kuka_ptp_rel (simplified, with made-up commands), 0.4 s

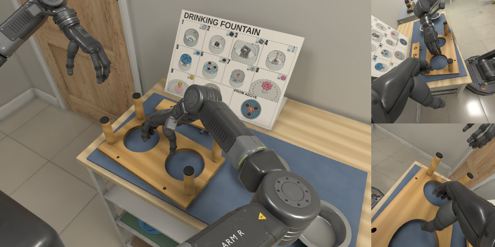R joints 82 26 -82 84 108 -62 -33, 469 11 62, -19 5 -98, 6 100 4, 80, tips 15 -1 124, 21 95 126, 4 94 125, -13 95 122, -28 95 107. L joints 82 45 -51 71 108 -106 -37, 492 274 202, -35 0 -94, -24 97 9, 84, tips 14 2 125, 21 -96 126, 4 -97 125, -13 -97 122, -28 -97 106. Torso joints 238. Base. Camera 64 -334 681, 59 37 -71, 51 -86 -2

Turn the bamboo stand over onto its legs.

R: PTP_REL {A1 -2.56, A2 -0.33, A3 -1.87, A4 -1.72, A5 -0.66, A6 2.74, A7 -2.39}
R: GRIP(67.0)
R: SET_thumb({thumb_x -0.2, thumb_y 6.9, thumb_z -0.2})
R: SET_index({index_x -0.1, index_y -6.0, index_z 0.0})
R: SET_middle({middle_x 0.0, middle_y -7.4, middle_z 0.0})
R: SET_ring({ring_x 0.0, ring_y -6.1, ring_z 0.0})
R: SET_little({little_x 1.0, little_y -6.2, little_z 1.7})
L: PTP_REL {A1 -0.26, A2 0.02, A3 -0.06, A4 -0.01, A5 -0.06, A6 0.16, A7 -0.17}
L: GRIP(83.9)
SET_torso({t1 1.7})
